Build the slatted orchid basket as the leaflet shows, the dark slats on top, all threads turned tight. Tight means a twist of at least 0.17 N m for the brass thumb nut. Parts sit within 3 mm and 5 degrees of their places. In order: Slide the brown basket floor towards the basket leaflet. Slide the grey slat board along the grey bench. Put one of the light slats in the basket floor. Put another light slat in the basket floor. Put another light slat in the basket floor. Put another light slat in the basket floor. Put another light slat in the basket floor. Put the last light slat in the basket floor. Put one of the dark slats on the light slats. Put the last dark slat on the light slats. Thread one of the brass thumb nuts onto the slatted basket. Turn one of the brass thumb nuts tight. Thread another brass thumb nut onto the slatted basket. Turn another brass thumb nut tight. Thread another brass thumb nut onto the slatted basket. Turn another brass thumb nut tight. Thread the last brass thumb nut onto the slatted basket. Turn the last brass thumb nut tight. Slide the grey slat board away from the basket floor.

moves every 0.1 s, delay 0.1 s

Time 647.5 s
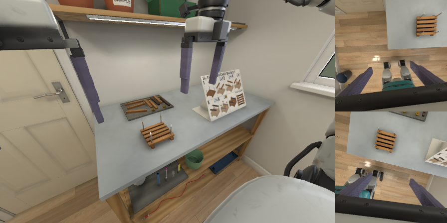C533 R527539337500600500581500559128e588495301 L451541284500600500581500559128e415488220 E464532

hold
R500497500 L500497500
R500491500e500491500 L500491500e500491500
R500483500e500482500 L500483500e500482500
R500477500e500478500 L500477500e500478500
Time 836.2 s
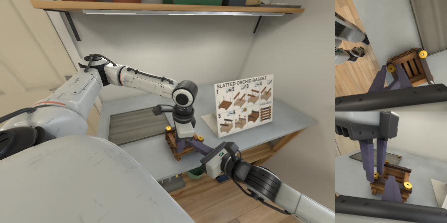C541 R524613323449541576583500556000e604570214 L512614316499600500488500599034e442540341 E543540

L500500500500454500500
L501500500500444500500e500497500
L501500500501442500500
L500500500501442500500
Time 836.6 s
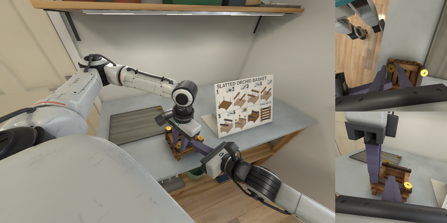C541 R524613323449541576583500556000e604570214 L512614316500600500429500570034e442540341 E543540

L500500500500442500500
L500500501500442500500e499499500
L500501501500442500500
L500500500500442500500
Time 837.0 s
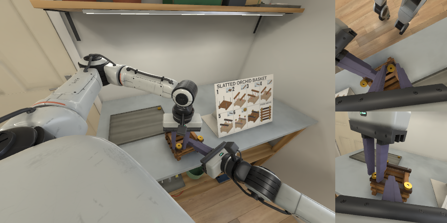C541 R524613323449541576583500556000e604570214 L512614316500600500400500490034e442540341 E543540

L500500500500442500500e500499500
L500500500500442500500
L500501500500442501500e502497500
L500501500500442501500
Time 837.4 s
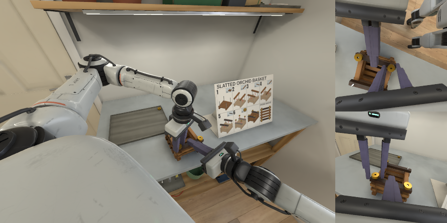C541 R524614323449541576583500556000e604570214 L512614316500600500444500417034e442540341 E543540

L501500501500443500500
L500500500500443500500
L500500500500442500500e499498500
L500500500500442500500
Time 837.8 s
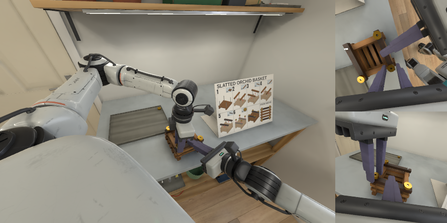C541 R524613323449541576583500556000e604570214 L512614316500600500526500404034e442540341 E543540

L500500501500442500500
L500500501500442500500e500500500
L500500500500442500500
L500501500500442500500e503498499
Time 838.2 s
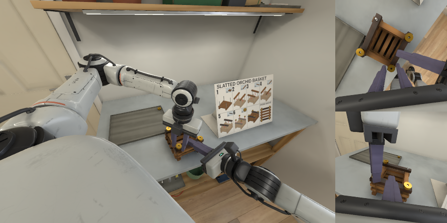C541 R524614323449541576583500556000e604571214 L512615316500600500591500459034e442540341 E543540

L500501500500442501500
L501499501500442500500
L500500500500446500466
L499501500500467500500
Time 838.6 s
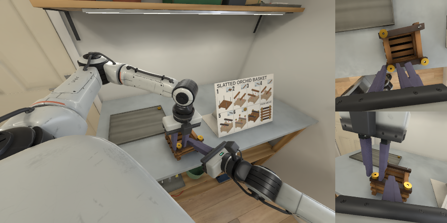C541 R524613323449541576583500556000e604570214 L512614316500600500590500543034e442539341 E543540

L500500500500489500500
L501500500500498500500
hold
hold
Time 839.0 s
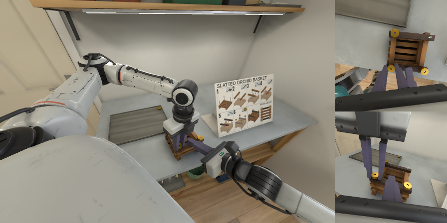C541 R524613323449541576583500556000e604570214 L512614316499600500580500560024e442539341 E543540

L501500500500504500500e501496500
L501500500500525500500e501495500
L501500500500546500500
L500500500499556500500
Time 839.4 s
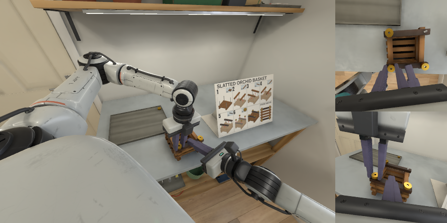C541 R524613323449541576583500556000e604570214 L512614316499600500592500538024e442538341 E543540

L500500500499558500500
L500500500499558500500e500501500
L500500500500558500500
L500500500500558500500
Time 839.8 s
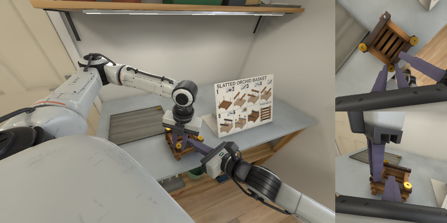C541 R524613323449541576583500556000e604570214 L512614316499600500589500454024e442540341 E543540

L500500500500558500500e500498500
L500500500499558500500
L500500500499558500500
L500500500500558500500
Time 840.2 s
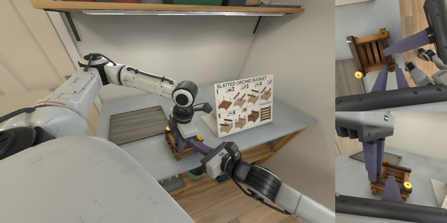C541 R524613323449541576583500556000e604570214 L512615316499600500522500402024e442539341 E543540

L500500501500558500500e500499500
L500500501500558500500
L500500501500558500500
L500501501499558500500e499499500
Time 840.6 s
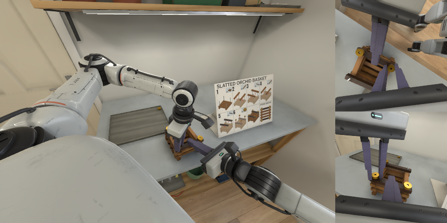C541 R524613323449541576583500556000e604570214 L512614316500600500439500421024e442540341 E543540

L500501501499558500500
L500501501500558500500
L500501501500558500500
L500501501500557500500e500498500
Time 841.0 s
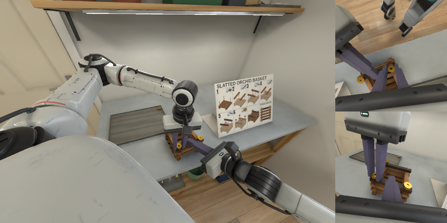C541 R524613323449541576583500556000e604570214 L512614316499600500400499496024e442540341 E543540

L500501501500557500500
L500501501500558500500
L500501501499558500500
L501501501499558500500e500497500
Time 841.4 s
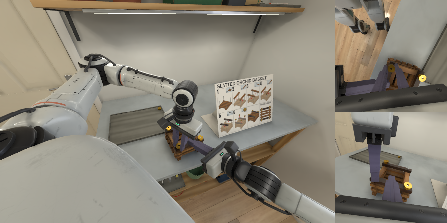C541 R524613323449541576583500556000e604570214 L512614316499600500432499573024e442540341 E543540

L501501501500554500500
L501501501500534499500
hold
L501500501500502500500
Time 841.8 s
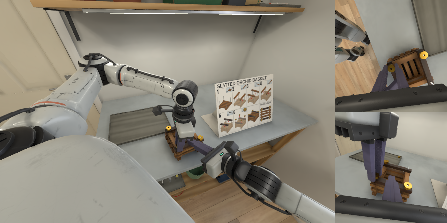C541 R524613323449541576583500556000e604570214 L512614316499600500488500599024e442539341 E543540

hold
hold
L501500501500500499510
hold
